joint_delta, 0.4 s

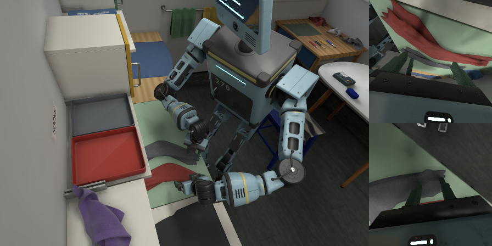R joints 70 7 -78 100 49 -100 59, 357 35 34, 0 0 -100, -41 91 0, 45. L joints 90 38 -86 76 117 -69 -86, 506 141 82, -26 -60 -76, 92 -39 -1, 110. Torso joints 442. Base. Camera 910 406 1012, -51 -42 -75, -72 69 10

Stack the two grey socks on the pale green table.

R492513499487490520491500 L468469532424560435393500
